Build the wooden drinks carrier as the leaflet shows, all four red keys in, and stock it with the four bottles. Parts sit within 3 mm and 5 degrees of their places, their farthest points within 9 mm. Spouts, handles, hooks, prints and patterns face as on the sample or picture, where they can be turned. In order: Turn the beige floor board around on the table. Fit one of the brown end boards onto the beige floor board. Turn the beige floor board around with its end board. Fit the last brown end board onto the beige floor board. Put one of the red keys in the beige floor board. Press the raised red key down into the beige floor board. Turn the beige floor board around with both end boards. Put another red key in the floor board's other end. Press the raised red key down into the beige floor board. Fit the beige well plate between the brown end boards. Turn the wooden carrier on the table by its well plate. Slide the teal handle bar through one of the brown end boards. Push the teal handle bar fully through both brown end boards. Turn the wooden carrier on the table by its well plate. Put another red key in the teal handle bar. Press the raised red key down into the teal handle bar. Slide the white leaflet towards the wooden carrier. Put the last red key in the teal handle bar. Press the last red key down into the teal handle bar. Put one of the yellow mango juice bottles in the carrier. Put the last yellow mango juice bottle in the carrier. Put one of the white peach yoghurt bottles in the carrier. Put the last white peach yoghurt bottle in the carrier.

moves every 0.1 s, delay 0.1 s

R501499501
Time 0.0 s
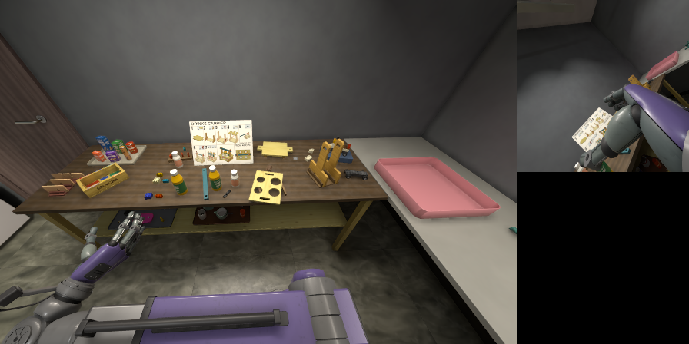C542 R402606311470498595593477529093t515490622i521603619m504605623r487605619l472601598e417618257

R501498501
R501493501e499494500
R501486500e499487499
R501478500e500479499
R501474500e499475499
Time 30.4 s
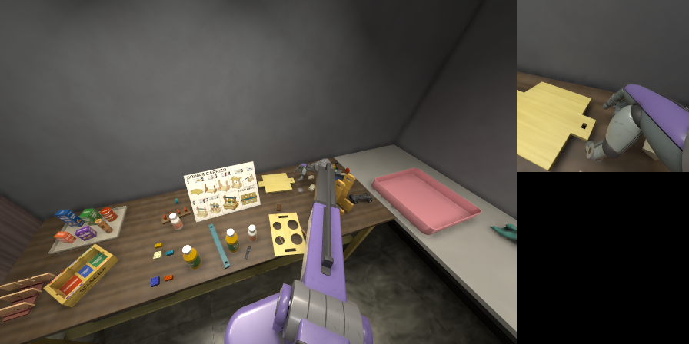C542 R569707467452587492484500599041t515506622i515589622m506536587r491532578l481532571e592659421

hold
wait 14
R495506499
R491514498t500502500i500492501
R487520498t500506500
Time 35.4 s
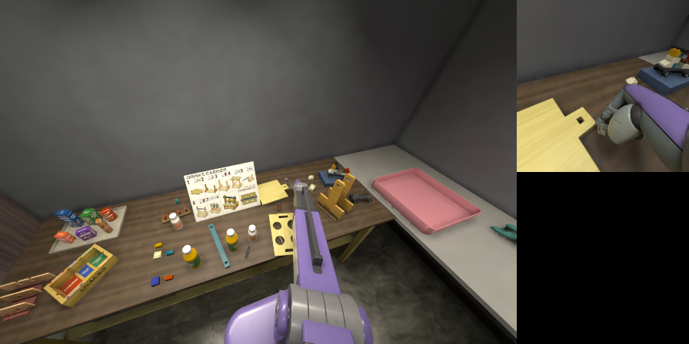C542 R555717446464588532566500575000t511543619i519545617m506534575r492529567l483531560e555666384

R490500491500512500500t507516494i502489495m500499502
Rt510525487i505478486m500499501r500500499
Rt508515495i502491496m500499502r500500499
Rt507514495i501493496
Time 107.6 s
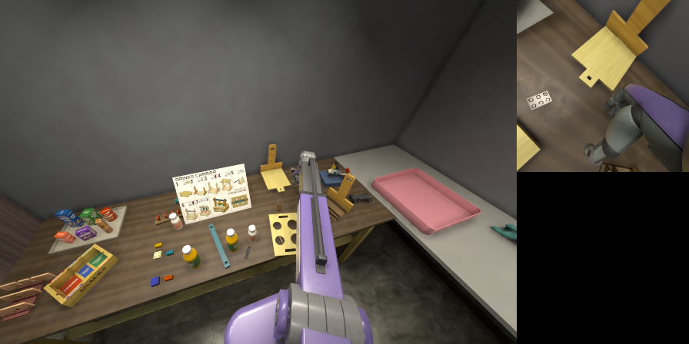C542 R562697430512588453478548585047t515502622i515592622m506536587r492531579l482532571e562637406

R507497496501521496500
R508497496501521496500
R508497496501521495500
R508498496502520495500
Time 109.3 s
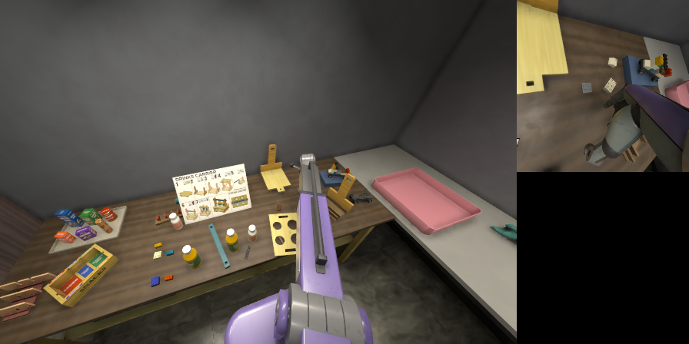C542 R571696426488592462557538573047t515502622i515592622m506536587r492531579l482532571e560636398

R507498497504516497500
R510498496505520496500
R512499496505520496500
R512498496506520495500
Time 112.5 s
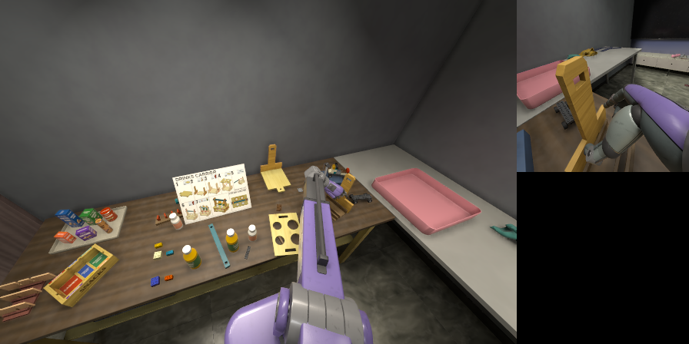C542 R618688414555573540560500420047t515502622i515592622m506536587r492531579l482532571e566648390

R502499499
hold
R500499500
hold
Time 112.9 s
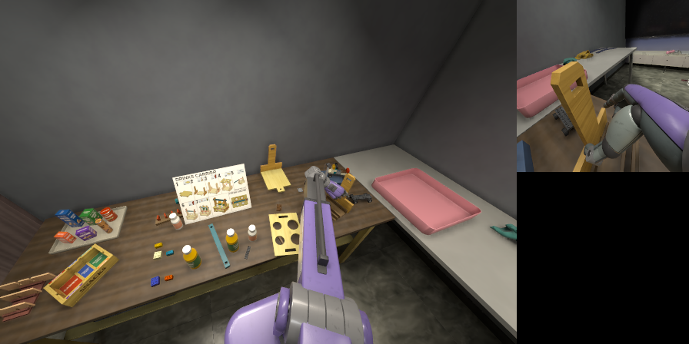C542 R620687413558571540556500417047t515502622i515592622m506536587r492531579l482532571e567649391

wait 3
R504504502
R508510505500501500500
R511513508500502500500
R511513508t500502500i500498500
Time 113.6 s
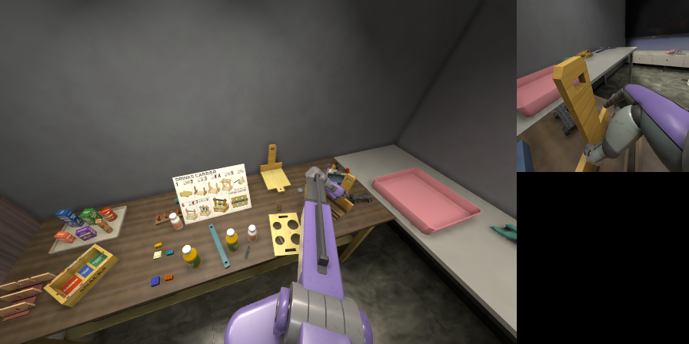C542 R622690415559571539556500417047t515502622i515592622m506536587r492531579l482532571e568650392

R510511506500501500500t500505500i500495501
R508508504i500497501
R504504502t500504500i500495501
hold
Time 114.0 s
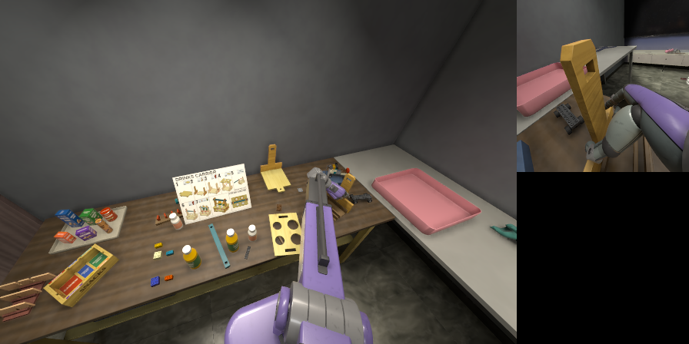C542 R625694417559571538554500416041t515507622i515589622m506536587r492531579l482532571e571655396

Rt500502500i500496500
Ri500496500
Rt500502500i500495500
Rt500502500i500493500
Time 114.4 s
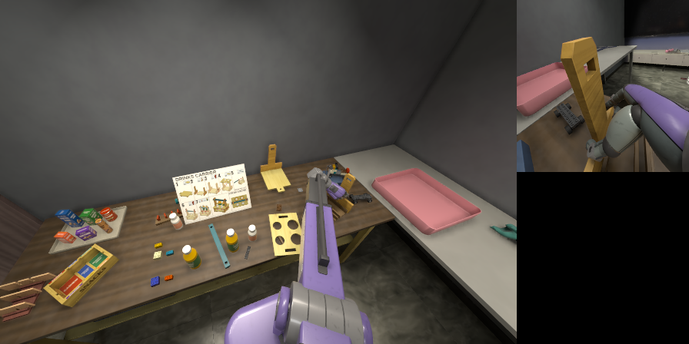C542 R625694417559571539555500416036t515509622i515583623m506536587r492531579l482532571e572655396

Rt500503500i500492500
Rt500503500
Rt500503500i500497500
Rt500507500i500492500m500500499r500500499l500500499
Rt501521497i502477497m500499496r500499496l501500497
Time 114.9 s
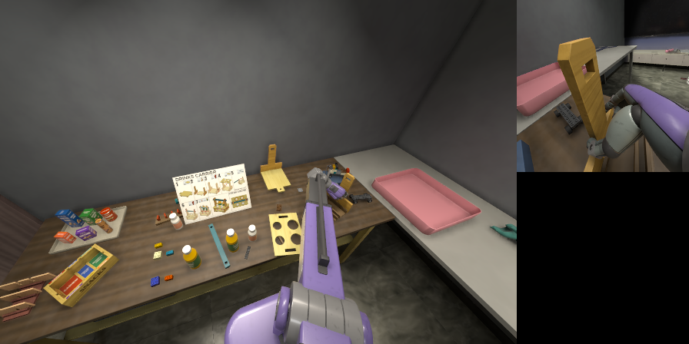C542 R625694417559571539555500416030t515511622i515577623m506536587r492531579l482532571e572655396

Rt503534491i505464491m500498496l501499496
Rt503538488i505462488m500498496r500499496l502499496
Rt503541487i504460487m500498496r500499496l502499496
Ri500460486m500498496r500499496l502500496
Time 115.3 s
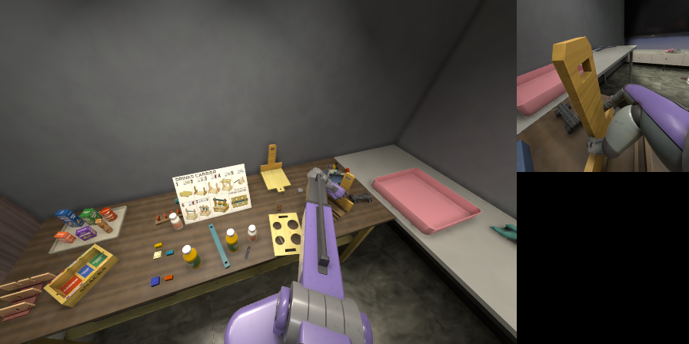C542 R625694417559571539555500416027t516513622i521574624m506534583r492531575l483531567e572655396

Rt503539487m500499496r500499496l501499496
Rm500499496r500499496l501499496
R500498499t504540486m501499496r500499496
R500492499m501499496r500499496l500500498
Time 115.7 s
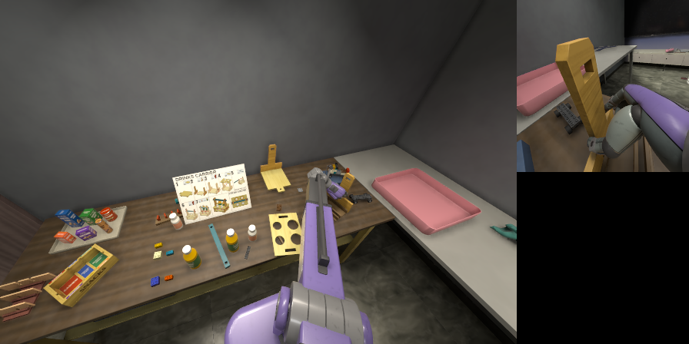C542 R625694417559571539555501416026t515513623i517575623m506533578r492529571l484530561e572655396

R500485499m500499496r500499496
R500480500
R500478500t505539486m500500497r500500496l500501499
R500475500
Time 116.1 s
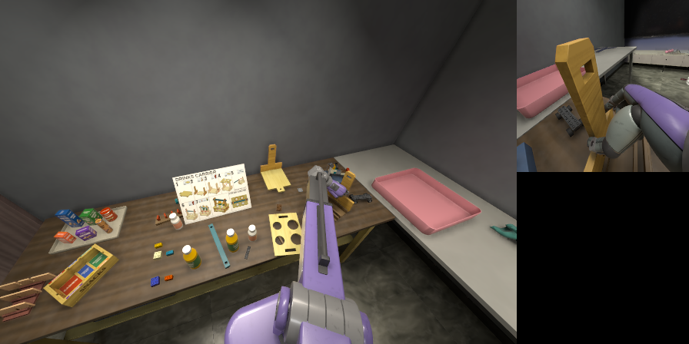C542 R625689417559571539555500416025t515513623i517575623m507532573r492528568l483530559e572651396

R500471499
R500473499m500501498r500500497l500501499
R500478499
R500487499
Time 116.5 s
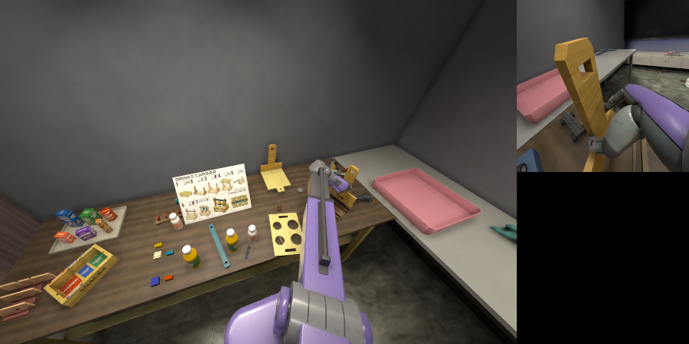C542 R625679417559571539555500416025t516514623i516575623m507532571r492528565l483531557e572642396

hold
hold
hold
hold
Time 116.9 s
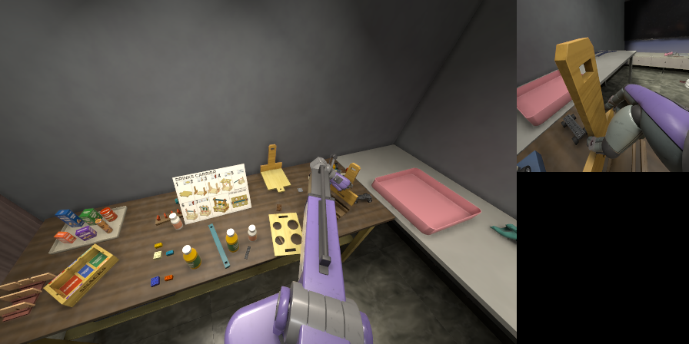C542 R625676417559571539555500416025t516514623i516575623m507533570r492528564l483531556e572640396

hold
R499499499
hold
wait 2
R490498501500496500500
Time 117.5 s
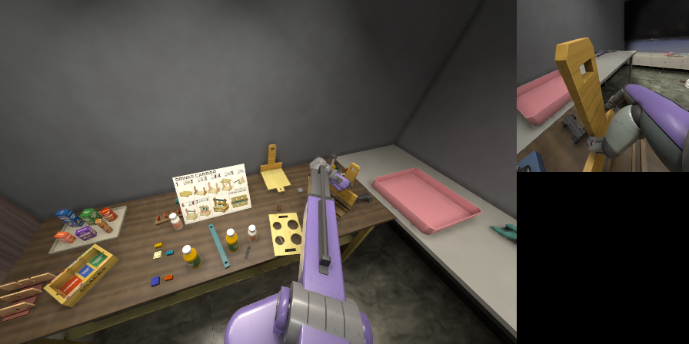C542 R625676417559571539555500416025t516514623i516575623m507533570r492528564l483531556e571640395

R478497503501491500500
R466495505501485500500
R459495507500481500500
R455495508500479500500
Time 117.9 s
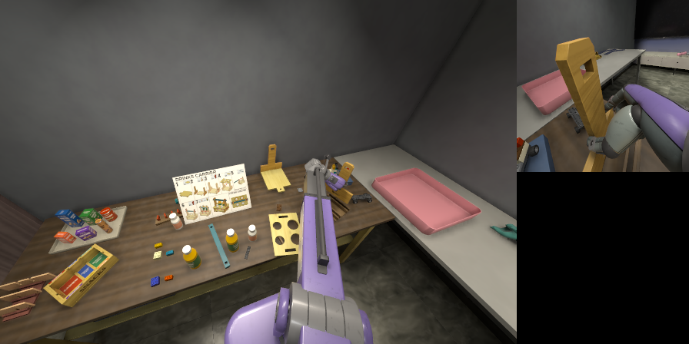C542 R616675419553571547566501425025t516514623i516575623m507533570r492528564l483531556e565639392

R454497508500479500500
R454499508500479500500
R454501508500479500500
R454502509501478500500
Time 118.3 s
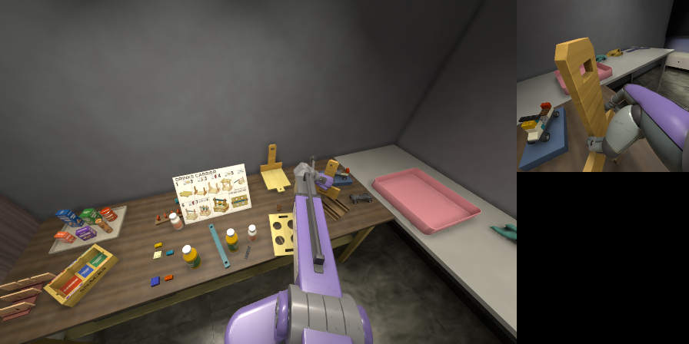C542 R597675423538571559584500446025t516514623i516575623m507533570r492528564l483531556e552638382

R455503509501478500500
R455505508501479500500
R455508509500479501500
R455511509500478501500
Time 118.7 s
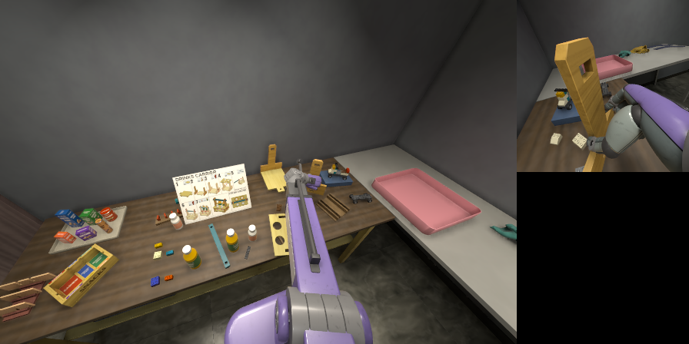C542 R579677427520570568596500472025t516514623i516575623m507533570r492528564l483531556e541640374

R455513509500478501500
R455516509500479500500
R455520510500479500500
R456525510500479500500
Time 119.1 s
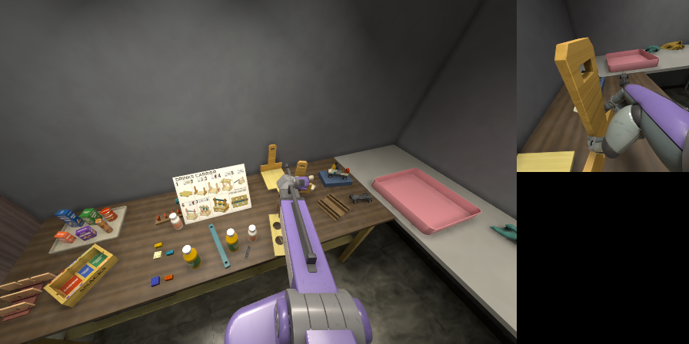C542 R560683431500571571600500500025t516514623i516575623m507533570r492528564l483531556e534644369

R460527509500480501500
R467525507500484501500
R477519505500488501500
R488511503
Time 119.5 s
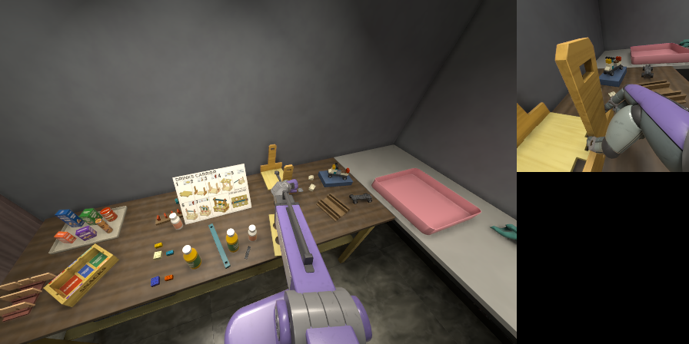C542 R545693434483570569597500524025t516514623i516575623m507533570r492528564l483531556e529652367

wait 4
R500499499
hold
hold
hold
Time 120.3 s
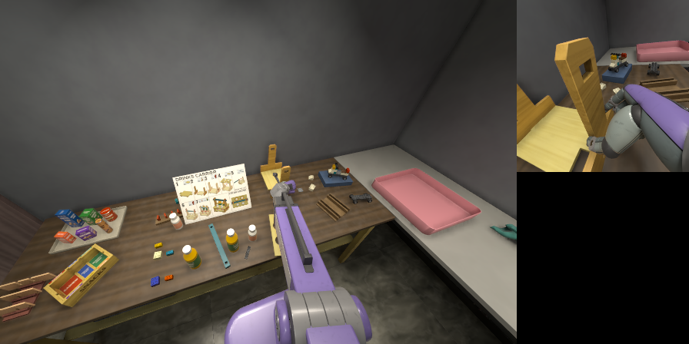C542 R542695435480570568596501527025t516514623i516575623m507533570r492528564l483531556e528654367

R501502501500499500500
R501504502
R500505503
R500503502
hold
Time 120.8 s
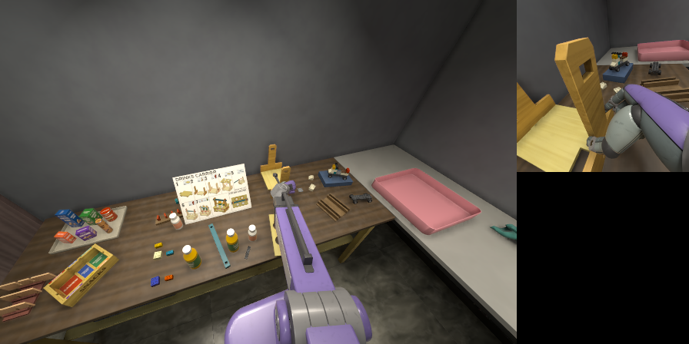C542 R542696436480570568596501528025t516514623i516575623m507533570r492528564l483531556e528655367

hold
R500500502501500500500
R499500505503500501500
R499500506505500501500
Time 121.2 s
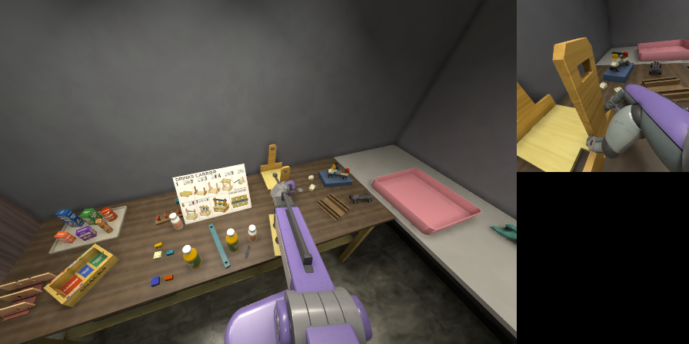C542 R542696437480570569596500528025t517514623i516575623m507533570r492528564l483531556e528656368

R499500505506500502500
R499500503
hold
hold
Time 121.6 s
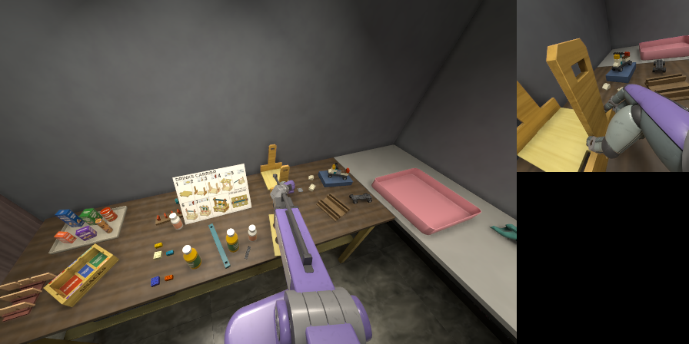C542 R542696438478565573596500528025t517514623i516575623m507533570r492528564l483531556e528658368

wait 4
R500499499501500500500
Rt502530492i503468492
R500500499501500501500t500511499i500489499
Rt500499500i500501500r500500501
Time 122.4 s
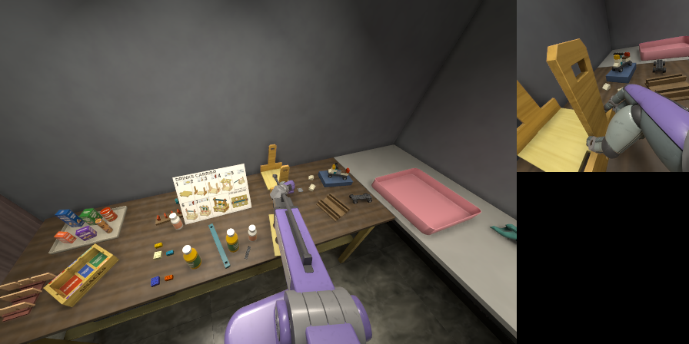C542 R542696438479565573596500528025t517514623i516575623m507533570r492528564l483531556e528658368

Rr500501500
Rr500500499
Rt500500499i501500500r500500499
Rt500498499i500502500m500500501r500500501
Rt500496500i500506500m500501506r500500503l500499504
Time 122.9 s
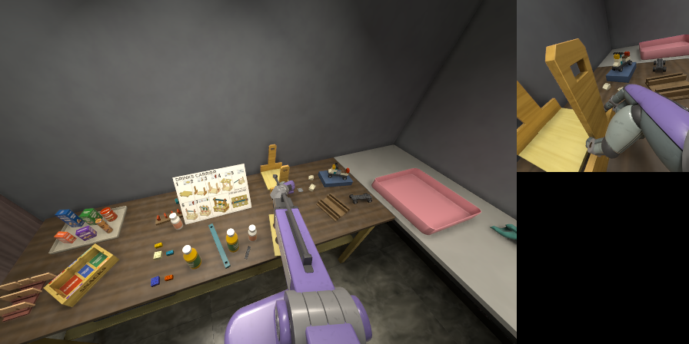C542 R541696438478564573596501528029t517511623i516578623m507533570r492529564l483531556e528658368

Rt499494500i499510499m500502509r499501506l500500508
Ri499509499m499502509l500500506
Ri499505499m499502508r499503506l500501508
Rt499500500m499502507r499502505l500501505
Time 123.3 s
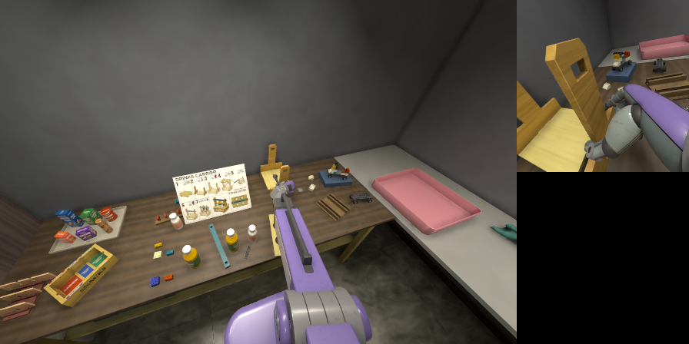C542 R541696438478564573596501528040t516506622i516587623m507534578r492529570l482531562e528658368

Rm500501506r500501503l500501504
Rm500501504r500500502l500501502
R501499498t500501500r500500502l500501502
R503499491r500500502l500501502
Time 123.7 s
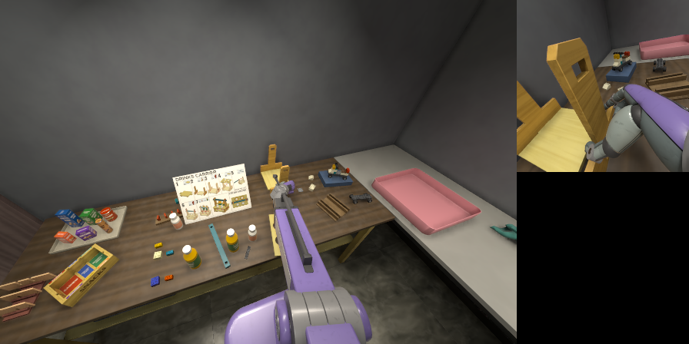C542 R541696438478564573596501528042t515506622i515589622m506536586r491531576l482532567e528658368

R505501484r500500502
R505513483499500499500l500500502
R503527488497499499500l500500502
R501541495495499498500
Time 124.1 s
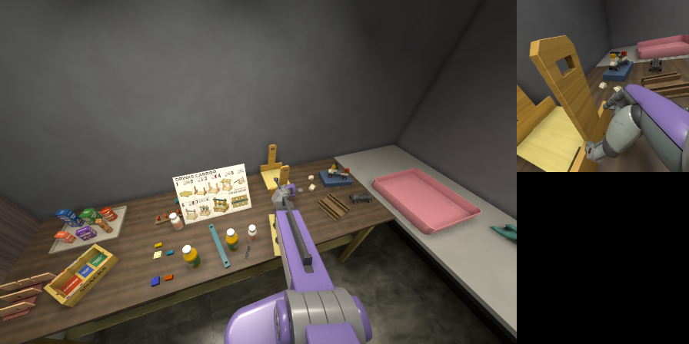C542 R543700433478565573596500528041t515506622i515589622m506536586r491531578l482533569e529659363

R499546499495499498500
R498539504495499499500
R497526507
R497512509498500499500
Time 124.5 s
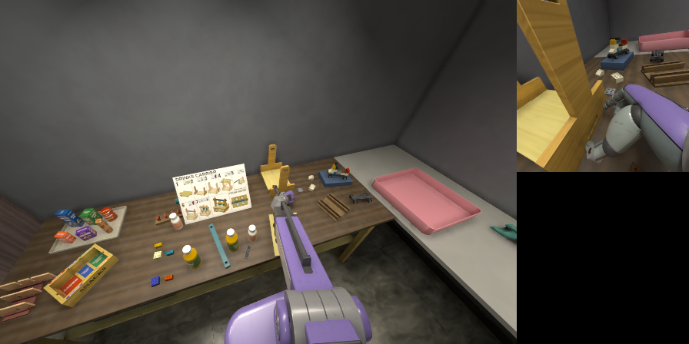C542 R542716433478570568595500530041t515506622i515589622m506536586r491531578l482532570e529671365

R497504509
R498499509
R498499509
R498499510
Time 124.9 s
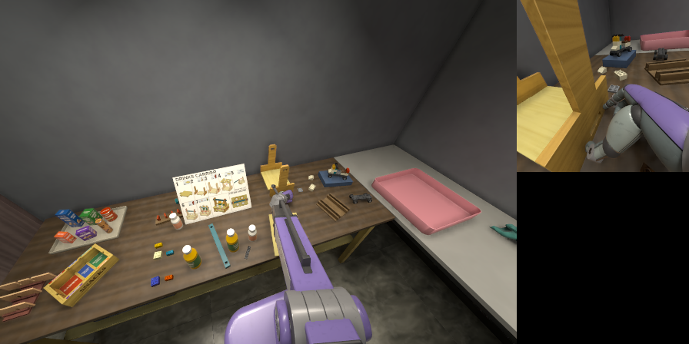C542 R541718437479571568595500530041t514506622i515589622m506536586r491531578l482532570e528674369

R497500510
R497500510
R498500509
R498499509t502501500
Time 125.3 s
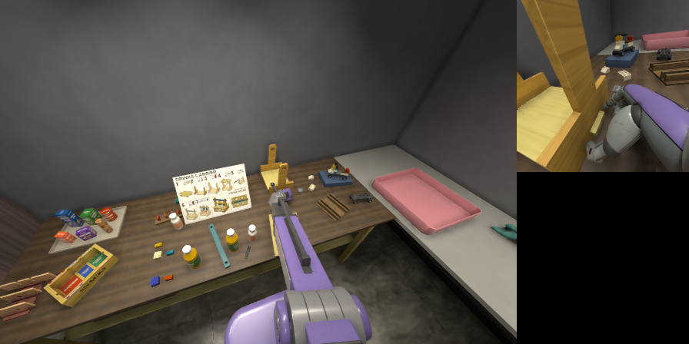C542 R540718440479571568595500530041t514506622i515589622m506536586r491531578l482532570e527674373

R498499509
R498500509
R498500509i501499500
Ri501498500
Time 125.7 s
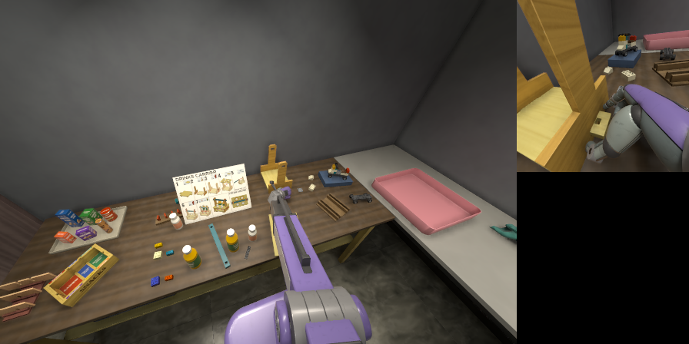C542 R539718444479571568596500530041t514506622i515589622m506536586r491531578l482532570e526674376

Rt504500500i502496501
Ri502494501
Ri503492501
Rt506500500i503492501
R498500503i503491501
Rt507501500i503490501
Ri503489501
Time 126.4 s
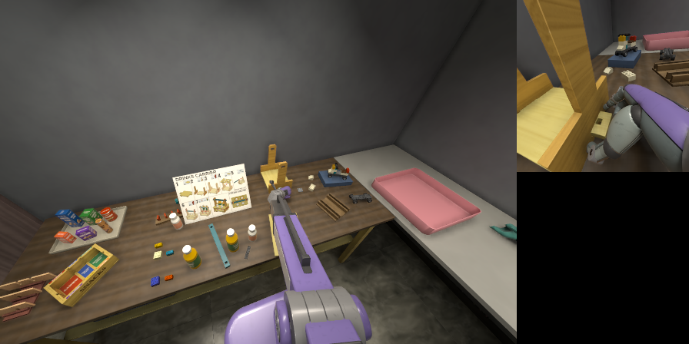C542 R539718444480571568596500529041t513506621i514588622m506536586r491531578l482532570e526674377

Rt508501500i504487501
Ri504486501
Rt508501500i504487501
Rt509502500
Ri504489501
hold
Rt508502500
hold
Rt507502500i504490501
hold
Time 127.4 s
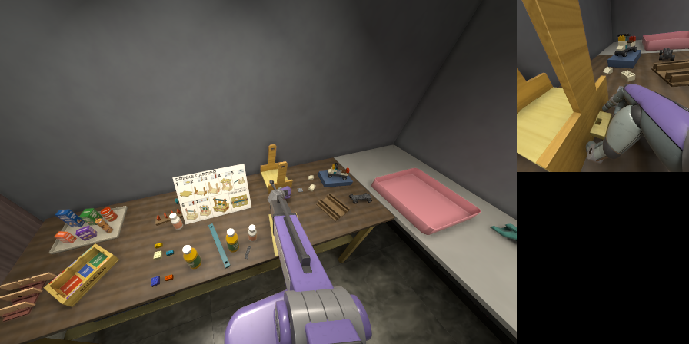C542 R539718444480571567596499529039t514506622i515584623m506536586r491531578l482532570e525674377

Rt506502500
R498497503t503503500i502491501
R497486498500498500500t502506500i501492500
R493473491500497498500t501509500i500490500
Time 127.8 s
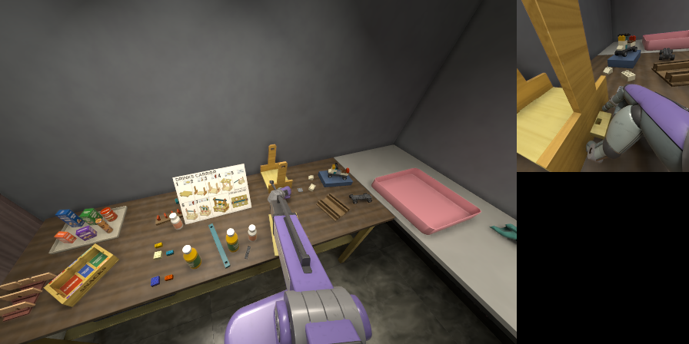C542 R539717444480571567596500529038t514507622i515583623m506536586r491531578l482532570e526674377

R487461483499496496500t500511500
R480456477498494493500
R471455476498492491500t500506500
R465458476497491490500t500502499i501490499m500500499r500500499
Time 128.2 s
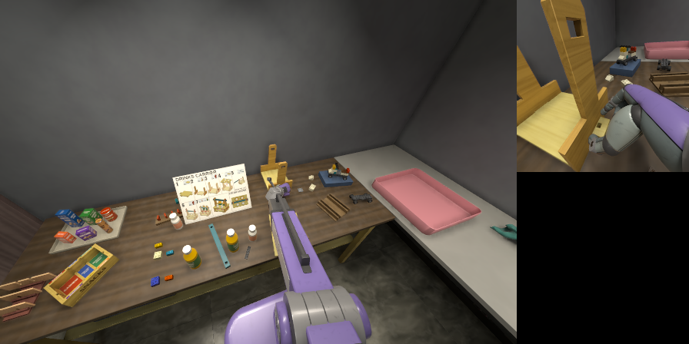C542 R535704438480573565594495534022t515518622i515573623m506536586r491531578l482532570e522662370

R459462477497490489500t500493500i500501500m500500501
R456465478496490488500t500497500i500502500
R454468479496489487500t500502500m500500501
R452470480496489487500t500503500
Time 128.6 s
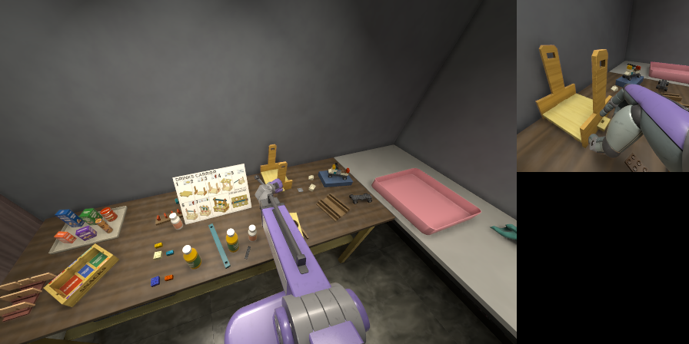C542 R520689429484579560587483546023t515516622i515571623m506536587r491531578l482532570e511650361

R450473480496488487500t500504500
R449474481496488486500t501512498i501488499m500499498r500500498l501500499
R448476481496488486500t500500501i500501500m500500499r500500499l501500500
R447478482496488486500t500499500i500503500r500500501l500500501
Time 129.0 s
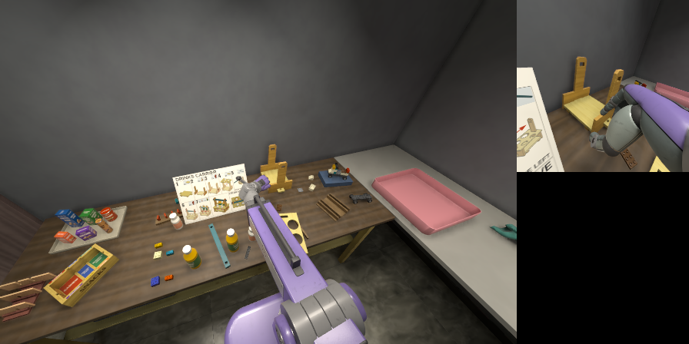C542 R500679421491584553575471560016t515522622i515571623m506536587r491531578l482532570e497641353

R446480482495487486500r500500501
R446481483495487486500t500499500m500500501
R445482483495487485500
R444484483495487485500
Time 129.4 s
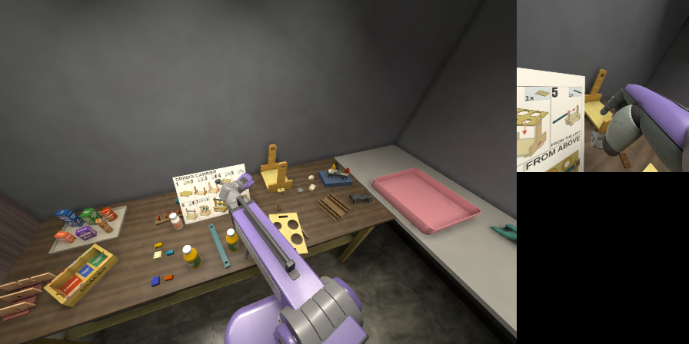C542 R480671414500589547557462572018t515522622i515573623m506536586r491531578l482532570e481635347

R444486484495487485500
R444487484495487486500
R443488484495487485500
R444490484495487485500
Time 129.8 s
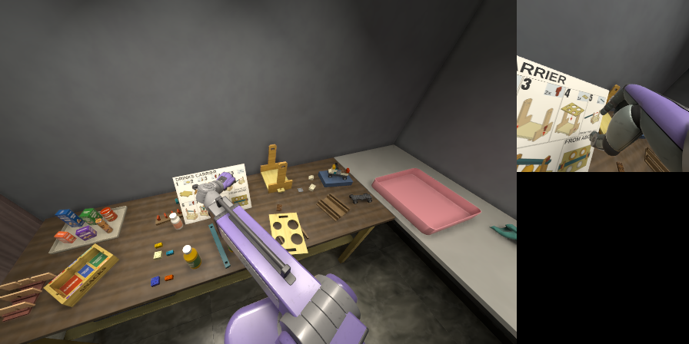C542 R458665407511590542535457583018t515522622i515573623m506536587r491531578l482532570e463630343

R444492485495487485500
R445494485495487485500
R445495486495487485500
R445497486495487485500
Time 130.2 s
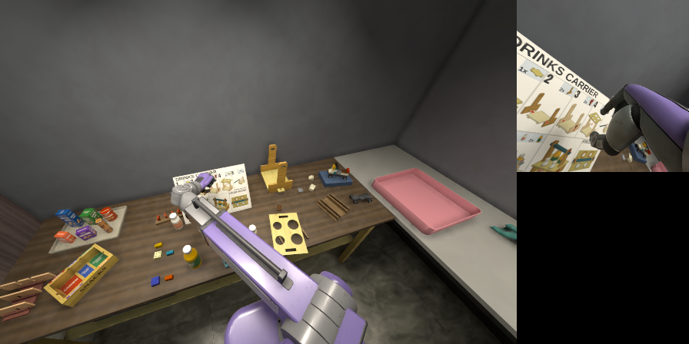C542 R436662401524589539511458590018t515522622i515573623m506536587r491531578l482532570e444627339

R446499486495487486500
R445502486495486486500
R446504487495487485500
R447507487495487485500
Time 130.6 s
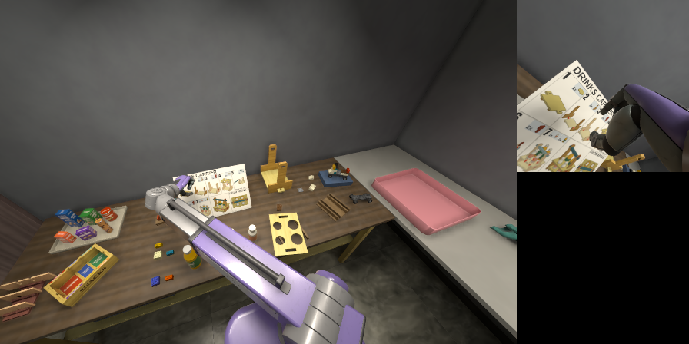C542 R409661395535586538487464592018t515522622i515573623m506536587r491531578l482532570e420625337

R447510488495487485500
R448514489495487485500
R448519490495487485500
R450525490495487486500
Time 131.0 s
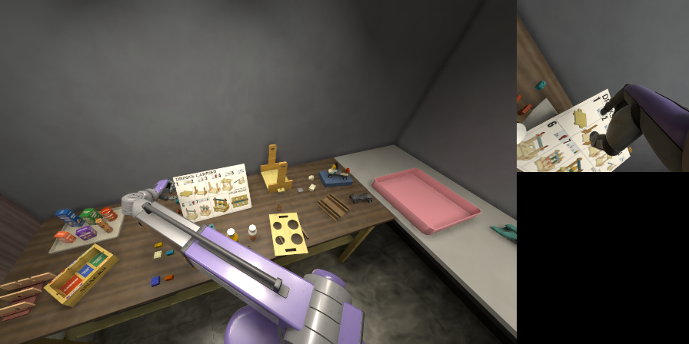C542 R389665391547579540464476590018t515522622i515573623m506536587r491531578l482532570e401628335

R455532492495487486500
R459540494496488487500
R468547498496490489500
R478552500497492491500
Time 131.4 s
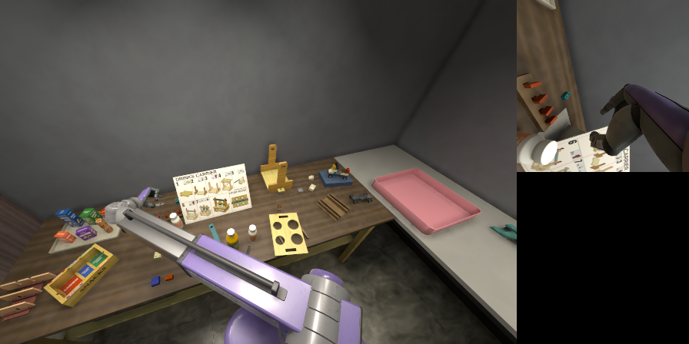C542 R370677388555571543446491584018t515522622i515573623m506536587r491531578l482532570e383638334

R489555503497494494500
R496551505498496497500
R502541505499498499500
R503527503
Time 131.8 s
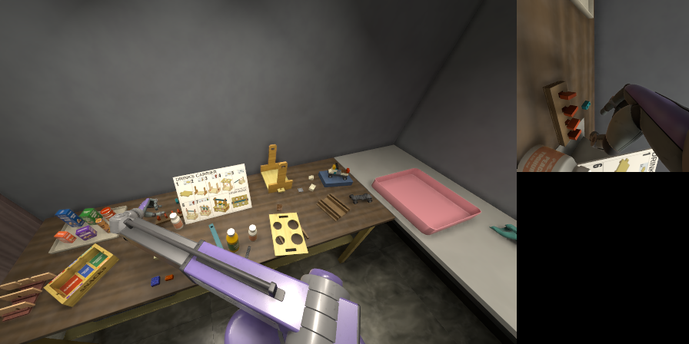C542 R364698389558567546439499579018t515522622i515574623m506536587r491531578l482532570e377656335

R503513501500500500500
hold
R501499500
hold
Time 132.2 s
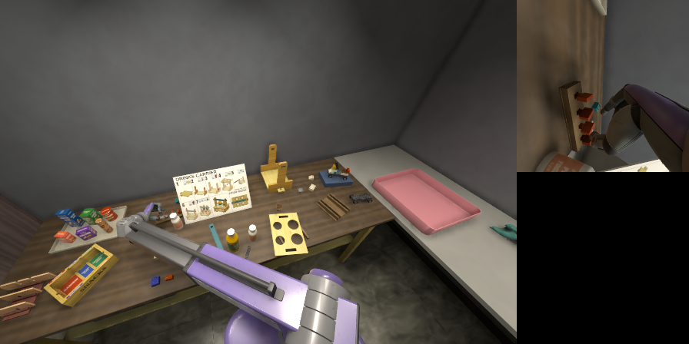C542 R365705390558567546438500579018t515522622i515574623m506536587r491531578l482532570e377663336

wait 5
R501498500
R502498500
R502498500
hold
hold
R506504504
R511510508501501500500
